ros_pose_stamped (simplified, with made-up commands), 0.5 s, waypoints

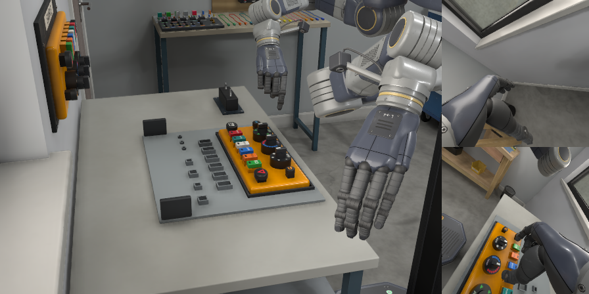R 383 -153 186, 1 1 -100, 9 100 1, 47, tips 15 4 124, 15 89 126, 6 44 74, -10 40 66, -21 40 59. L 473 505 284, 0 0 -100, -73 -68 0, 96, tips 15 12 123, 21 -106 124, 4 -106 125, -13 -107 122, -28 -104 102. Base. Camera 785 1051 673, -18 -88 -45, -98 21 -1
right_pose: {position: {x: 0.3830, y: -0.1525, z: 0.1856}, orientation: {x: 0.047, y: 0.999, z: 0.007, w: 0.005}}
right_gripper: {position: 0.0470}
right_thumb: {thumb_x: 0.0151, thumb_y: 0.0045, thumb_z: 0.1241}
right_index: {index_x: 0.0148, index_y: 0.0894, index_z: 0.1256}
right_middle: {middle_x: 0.0059, middle_y: 0.0435, middle_z: 0.0744}
right_ring: {ring_x: -0.0097, ring_y: 0.0402, ring_z: 0.0658}
right_little: {little_x: -0.0213, little_y: 0.0396, little_z: 0.0590}
left_pose: {position: {x: 0.4729, y: 0.5053, z: 0.2837}, orientation: {x: -0.916, y: 0.401, z: 0.001, w: 0.000}}
left_gripper: {position: 0.0960}
left_thumb: {thumb_x: 0.0151, thumb_y: 0.0120, thumb_z: 0.1231}
left_index: {index_x: 0.0211, index_y: -0.1057, index_z: 0.1242}
left_middle: {middle_x: 0.0040, middle_y: -0.1062, middle_z: 0.1253}
left_ring: {ring_x: -0.0125, ring_y: -0.1069, ring_z: 0.1215}
left_little: {little_x: -0.0281, little_y: -0.1044, little_z: 0.1022}
base: {forward: 0.0000, left: 0.0000, turn_left: 0.000}

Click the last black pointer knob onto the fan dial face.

right_pose: {position: {x: 0.3763, y: -0.2682, z: 0.1904}, orientation: {x: 0.105, y: 0.994, z: 0.004, w: 0.000}}
right_thumb: {thumb_x: 0.0152, thumb_y: 0.0041, thumb_z: 0.1239}
right_index: {index_x: 0.0148, index_y: 0.0896, index_z: 0.1256}
right_middle: {middle_x: 0.0057, middle_y: 0.0436, middle_z: 0.0737}
right_little: {little_x: -0.0211, little_y: 0.0396, little_z: 0.0591}
left_pose: {position: {x: 0.4725, y: 0.5051, z: 0.2823}, orientation: {x: -0.916, y: 0.401, z: 0.001, w: 0.000}}
